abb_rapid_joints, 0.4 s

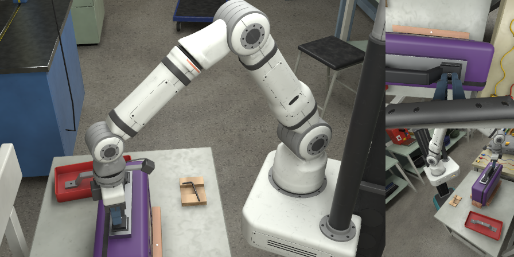R joints -48 26 101 0 53 10, 414 396 975, 0 0 -100, -62 79 0, 8. Torso joints 479. Base. Camera -68 1035 1793, 32 -74 -59, -92 -39 -2
MoveAbsJ [-48.2,26.4,100.6,0.0,52.9,10.1], vmax, fine, tool0;
g_MoveTo 8.5;
Set_torso [479.2];
Set_base [0.0,0.0,0.0];

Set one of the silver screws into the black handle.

MoveAbsJ [-48.1,26.4,100.7,0.0,52.9,15.6], vmax, fine, tool0;
g_MoveTo 23.5;
